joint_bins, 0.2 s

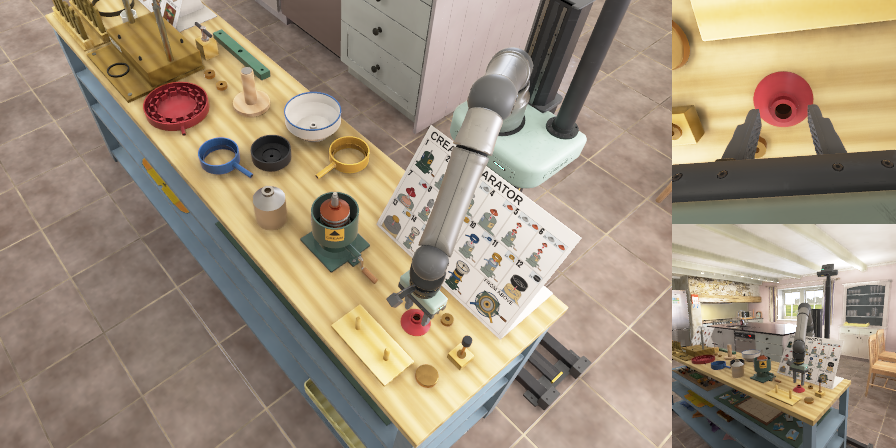R joints -28 58 -2 75 2 47 26, 605 284 853, 0 0 -100, 0 -100 0, 47. Torso joints 577. Base. Camera 1159 660 2049, -38 -47 -80, -78 62 0

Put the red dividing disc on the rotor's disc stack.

128 129 128 128 128 127 128 110 128 128 128 128
